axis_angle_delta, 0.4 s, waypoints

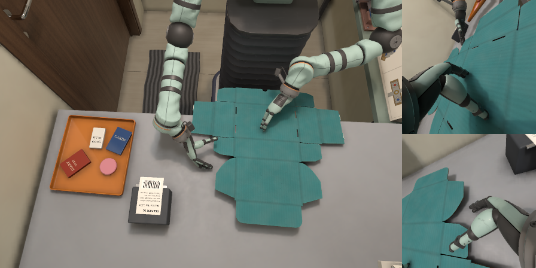R 550 -191 892, -11 90 -43, 85 -14 -51, 81, tips 13 -10 103, 18 89 104, 4 90 105. L 402 19 864, 24 3 -97, -76 63 -17, 81, tips 12 13 102, 18 -89 104, 3 -92 105. Base. Camera 797 -204 1779, -33 -3 -94, -6 100 -1

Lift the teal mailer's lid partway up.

right position: 0.1 2.9 -0.1; rotation: -0.58 0.81 -0.10 0.1; thumb: 0.0 0.0 0.0; index: 0.0 0.0 0.0; middle: 0.0 0.0 0.0
left position: -0.1 0.2 -0.7; rotation: 0.00 -1.00 -0.06 6.9; gripper: 7.5; thumb: 0.2 -0.5 0.2; index: 0.0 0.0 0.0; middle: 0.2 0.6 0.1
base: 0.0 0.0 0.0
